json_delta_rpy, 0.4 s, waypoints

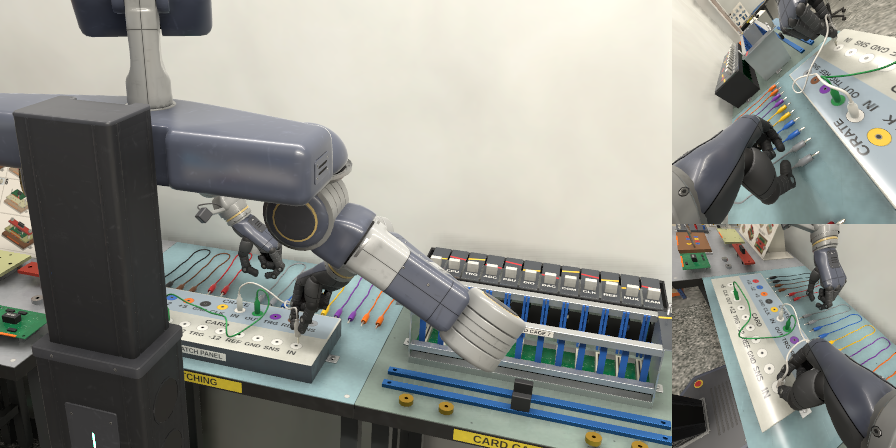R 266 -124 85, -39 20 -90, 73 67 -17, 0, tips 8 39 123, 18 56 125, 6 45 63, -10 43 56, -22 42 51. L 471 38 53, 0 0 -100, 0 100 0, 6, tips 17 -32 106, 18 -61 108, 6 -44 74, -10 -41 66, -21 -39 60. Base. Camera -829 -551 787, 88 28 -39, 31 -95 1

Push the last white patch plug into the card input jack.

{"right": {"position": {"x": 0.8, "y": 1.6, "z": 0.0}, "thumb": {"thumb_x": 10.0, "thumb_y": 27.8, "thumb_z": -12.8}, "index": {"index_x": 3.6, "index_y": -27.8, "index_z": -14.2}, "middle": {"middle_x": 0.0, "middle_y": 0.0, "middle_z": -0.1}, "ring": {"ring_x": -0.2, "ring_y": -0.6, "ring_z": 1.3}, "little": {"little_x": 0.3, "little_y": 0.0, "little_z": -0.1}}, "left": {"position": {"x": 0.1, "y": 0.0, "z": 0.0}, "thumb": {"thumb_x": 0.0, "thumb_y": -0.1, "thumb_z": 0.0}, "index": {"index_x": 0.2, "index_y": -0.5, "index_z": 0.8}, "middle": {"middle_x": 0.0, "middle_y": 0.5, "middle_z": -0.3}, "ring": {"ring_x": -0.1, "ring_y": -0.2, "ring_z": -0.7}, "little": {"little_x": 0.2, "little_y": 0.0, "little_z": 0.1}}, "base": {"forward": 0.5, "left": 0.2, "turn_left": 0.0}}
